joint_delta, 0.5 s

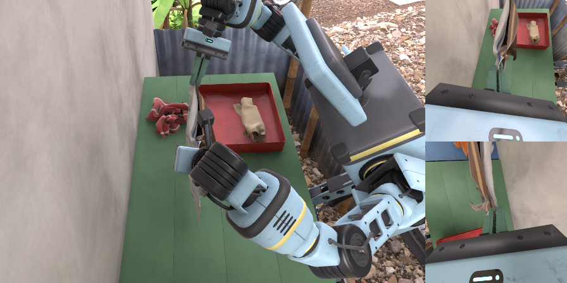R joints 161 9 -81 54 -66 88 -40, 584 12 423, 32 45 -84, 94 0 35, 3. L joints 148 41 -67 59 124 -98 -59, 589 250 403, 18 -72 -67, -97 0 -26, 2. Torso joints 288. Base. Camera 583 736 974, -4 -68 -73, -100 6 0

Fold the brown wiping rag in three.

R485563525609539498569498 L487543520598529507575501 B500500500
